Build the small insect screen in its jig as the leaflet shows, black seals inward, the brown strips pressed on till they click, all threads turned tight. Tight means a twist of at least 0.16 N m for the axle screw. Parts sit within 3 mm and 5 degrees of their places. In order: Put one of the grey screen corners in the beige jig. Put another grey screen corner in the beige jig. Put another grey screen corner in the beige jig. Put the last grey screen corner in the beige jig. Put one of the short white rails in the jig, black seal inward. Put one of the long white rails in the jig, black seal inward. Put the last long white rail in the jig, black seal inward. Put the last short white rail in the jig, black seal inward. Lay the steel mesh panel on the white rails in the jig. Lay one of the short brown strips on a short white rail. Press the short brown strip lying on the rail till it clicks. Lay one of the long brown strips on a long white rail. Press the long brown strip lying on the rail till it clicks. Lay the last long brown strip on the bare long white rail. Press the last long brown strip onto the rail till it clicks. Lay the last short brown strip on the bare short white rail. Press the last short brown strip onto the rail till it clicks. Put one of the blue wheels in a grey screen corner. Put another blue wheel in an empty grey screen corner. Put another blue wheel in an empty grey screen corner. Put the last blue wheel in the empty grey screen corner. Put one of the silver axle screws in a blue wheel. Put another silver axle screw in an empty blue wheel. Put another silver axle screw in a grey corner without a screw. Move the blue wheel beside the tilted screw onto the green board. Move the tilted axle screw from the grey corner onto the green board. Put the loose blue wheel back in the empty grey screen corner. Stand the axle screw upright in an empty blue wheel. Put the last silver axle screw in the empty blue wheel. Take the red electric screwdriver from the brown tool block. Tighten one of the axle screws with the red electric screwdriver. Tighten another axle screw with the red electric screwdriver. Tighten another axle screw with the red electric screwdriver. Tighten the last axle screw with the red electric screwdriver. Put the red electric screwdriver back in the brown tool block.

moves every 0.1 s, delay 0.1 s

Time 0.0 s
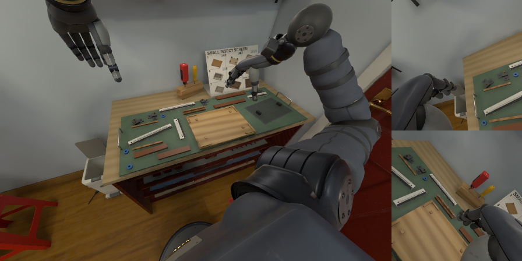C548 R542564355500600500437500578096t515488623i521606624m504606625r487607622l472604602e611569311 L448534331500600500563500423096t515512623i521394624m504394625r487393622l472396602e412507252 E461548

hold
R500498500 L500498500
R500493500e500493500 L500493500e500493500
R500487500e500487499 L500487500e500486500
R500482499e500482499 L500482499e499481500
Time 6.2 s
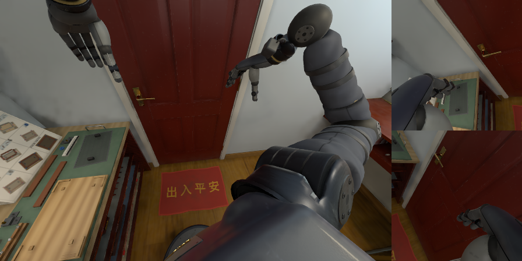C548 R542564356500600500437500578096t515488623i521606624m504606625r487607622l472604602e610569311 L448534331500600500563500423096t515512623i521394624m504394625r487393622l472396602e412508253 E461548

B538500500
B547500500
B554500500
B560500500
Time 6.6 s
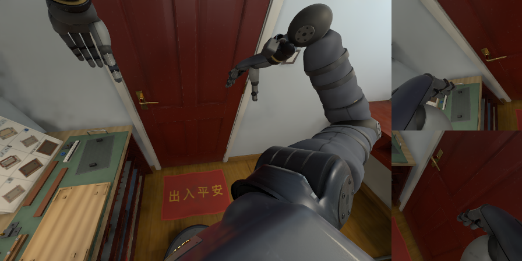C548 R542564355500600500437500578096t515488623i521606624m504606625r487607622l472604602e609569313 L448535331500600500563500423096t515512623i521394624m504394625r487393622l472396602e410508255 E461548

B563500500
B564500500
B562500499
B558500499
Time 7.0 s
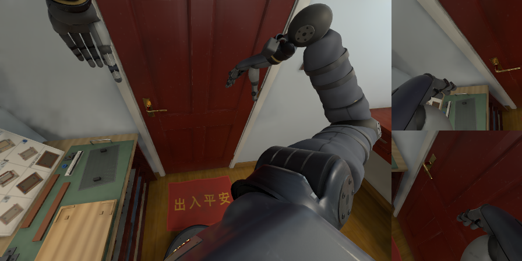C548 R542564355500600500437500578096t515488623i521606624m504606625r487607622l472604602e611569311 L448535331500600500563500423096t515512623i521394624m504394625r487393622l472396602e412508252 E461548

B552500499
B544500500
B534500500
B522500500
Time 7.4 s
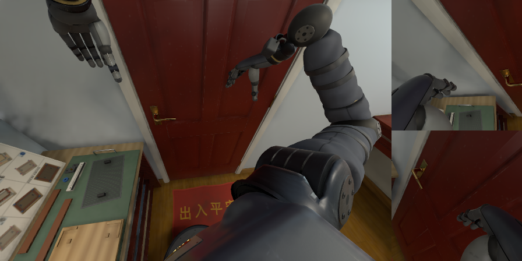C548 R542564355500600500437500578096t515488623i521606624m504606625r487607622l472604602e611569310 L448535331500600500563500422096t515512623i521394624m504394625r487393622l472396602e413507251 E461548

B511500500
B502500504
B499500512
L501498497 B499500524
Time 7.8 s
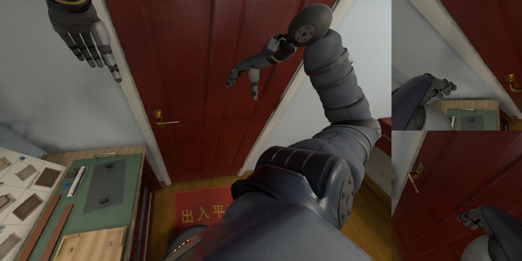C548 R542564355500600500437500578096t515488623i521606624m504606625r487607622l472604602e610569311 L448535331500600500563500422096t515512623i521394624m504394625r487393622l472396602e412508251 E461548

R498500500 B500500535
L495501501 B500500545
R496500501 B500500553
L498500499 B500500561
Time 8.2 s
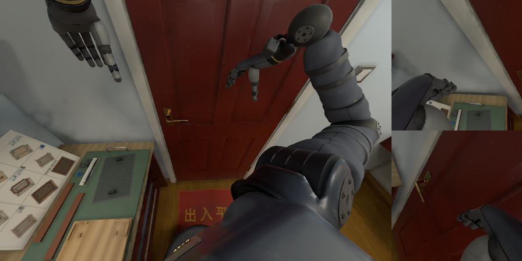C548 R542564355500600500437500578096t515488623i521606624m504606625r487607622l472604602e609569313 L448535331500600500563500423096t515512623i521394624m504394625r487393622l472396602e412507249 E461548

R500499498 B500500567
B500500572
R499500500 L499500499 B500500575
B500500577
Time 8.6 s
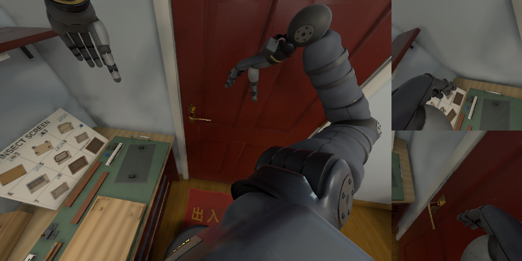C548 R541564355500600500437500578096t515488623i521606624m504606625r487607622l472604602e610569311 L447534331500600500563500422096t515512623i521394624m504394625r487393622l472396602e412508252 E461548

B500500577
B500500576
B500500573
B500500568
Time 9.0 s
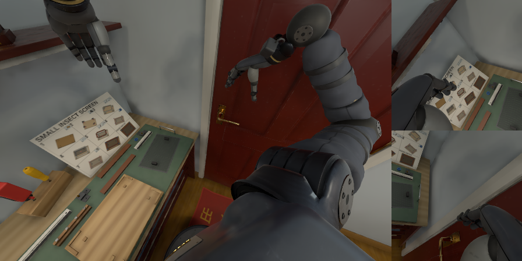C548 R541564355500600500437500578096t515488623i521606624m504606625r487607622l472604602e611568311 L447535331500600500563500422096t515512623i521394624m504394625r487393622l472396602e412508252 E461548

B500500562
B500500555
L501500500 B500500546
B500500536
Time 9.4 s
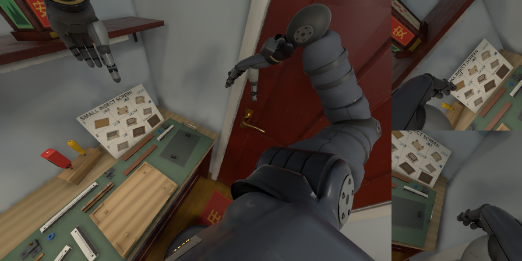C548 R541564356500600500437500578096t515488623i521606624m504606625r487607622l472604602e610568313 L447535331500600500563500422096t515512623i521394624m504394625r487393622l472396602e412508250 E461548

R502499499 L502500500 B500500526
B500500516
R502500500 L502499501
hold
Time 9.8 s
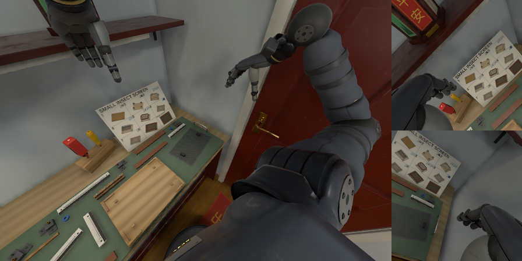C548 R542564355500600500437500578096t515488623i521606624m504606625r487607622l472604602e611569311 L448535331500600500563500422096t515512623i521394624m504394625r487393622l472396602e413508252 E461548

L501500500
hold
hold
hold
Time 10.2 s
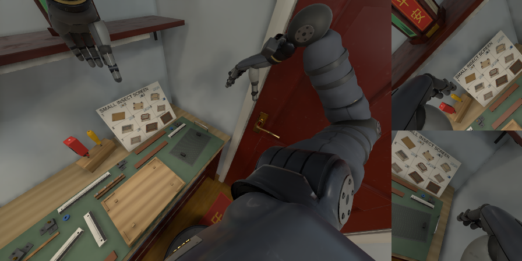C548 R542564355500600500437500578096t515488623i521606624m504606625r487607622l472604602e611569311 L448535331500600500563500422096t515512623i521394624m504394625r487393622l472396602e412508252 E461548

E512502
E539507
E572513
E601519
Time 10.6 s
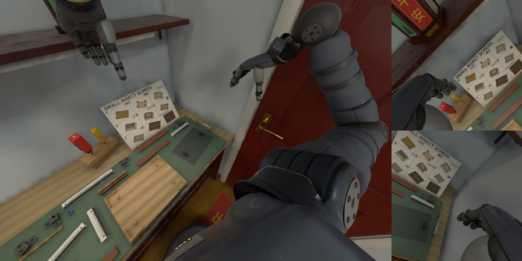C549 R553564351500600500444500583096t515488623i521606624m504606625r487607622l472604602e618568301 L457534336500600500556500417096t515512623i521394624m504394625r487393622l472396602e415507260 E466549

E614521
E609520
E585516
hold
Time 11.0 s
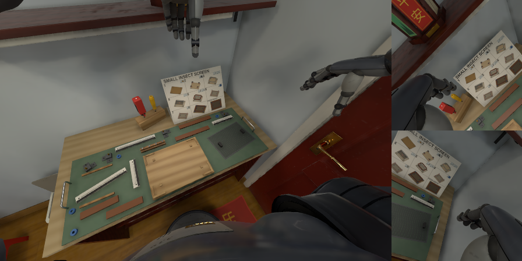C553 R598562321500600500482500598096t515488623i521606624m504606625r487607622l472604602e637567249 L504533345500600500518500402096t515512623i521394624m504394625r487393622l472396602e435506294 E490553

hold
hold
hold
hold
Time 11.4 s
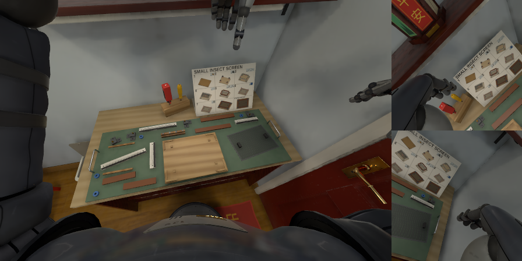C555 R612562304500600500500500600096t515488623i521606624m504606625r487607622l472604602e638566225 L524532344500600500500500400096t515512623i521394624m504394625r487393622l472396602e447505305 E500555

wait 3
Li499500500m500510500r500504501
Li497500500m500534493r500524499l501512505
Li495500500m501555471r501558481l504543504
Li495500500m502548457r502559455l507562480
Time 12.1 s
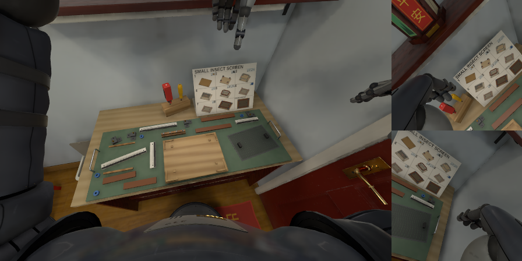C555 R612562304500600500500500600096t515488623i521606624m504606625r487607622l472604602e638566225 L524532344500600500500500400085t515512623i518395624m504431616r487424619l473413608e447505305 E500555

Lm502526462r503537450l506549456
Lr501510468l503521458
Lm501503492r501501489
Lm500500495l500499492
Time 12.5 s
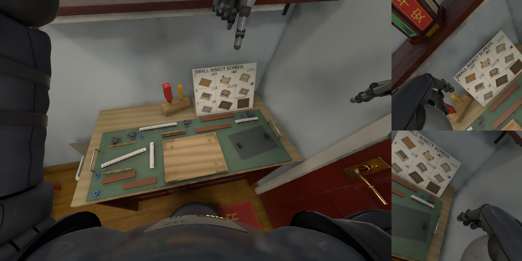C555 R612562304500600500500500600096t515488623i521606624m504606625r487607622l472604602e638566225 L524532344500600500500500400072t515512623i515395624m506456579r490460571l479462565e447505305 E500555

L500501500t500498501i500506502r500499496l500499496
L496513504500499500500t500489502i500516502
L490530510500498500500t500488501i500516501
L486541515500498500500t500487501i500511500r500500499
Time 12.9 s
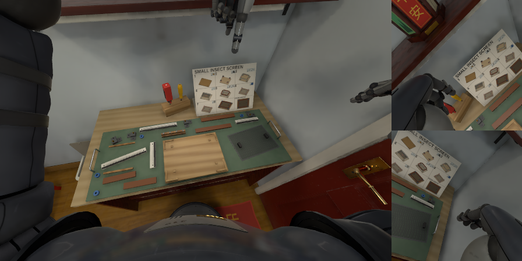C555 R612562304500600500500500600096t515488623i521606624m504606625r487607622l472604602e637566226 L522538346500600500502500400057t515505624i515409626m506456575r490459567l478461560e444508307 E500555

L484545517500498500500t500492500i500510499
L484546517500497500500i500512500e484521510
L485546516500497500500t500497498i500512500e486520508
L486546515500497500500t500492499i500505500e487522508
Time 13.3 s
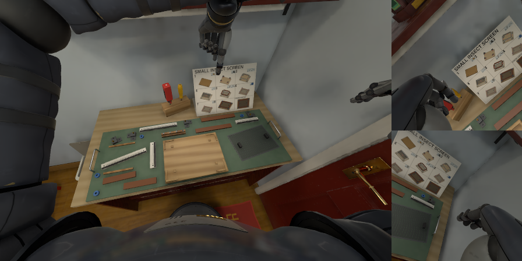C555 R612562304500600500500500600096t515488623i521606624m504606625r487607622l472604602e638566225 L515559353500600500506500400041t515496625i515423625m506456575r490460566l478461560e438518311 E500555

L486546515500497500500t500489500i500504500e488524508
L485546516t500488500i500502500e489523507
L484546516500498500500t500497500i500505499
L485546516500497500500t501483497i502520495m500500498r500500498l501500498
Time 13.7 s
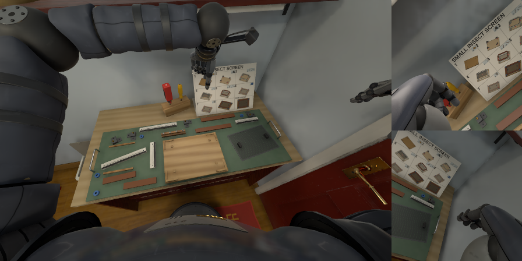C555 R612562304500600500500500600096t515488623i521606624m504606625r487607622l472604602e638566225 L509579360500600500509500400027t515484624i515427625m506456575r490460566l478461560e432529314 E500555

L485546516500497500500t500497500i500499500m500500499r500500499l501500500
L485545516500497500500t501484497i502511498m500500499r500500499l500500499e492522503
L486545516501497500500t499504501i499489502m500500501r500500501l500500501
L485546516501497500500t499505501
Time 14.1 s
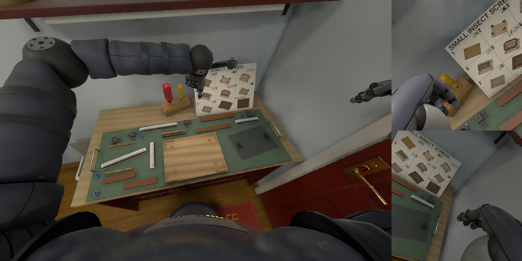C555 R612562304500600500500500600096t515488623i521606624m504606625r487607622l472604602e638566225 L502600367500600500514500401011t516472623i517436624m506456573r490460565l479461559e430539316 E500555

L485546515500497500500
L485546516500497500500e498524501
L485546516e499523501
L486545516501498500500e501525500
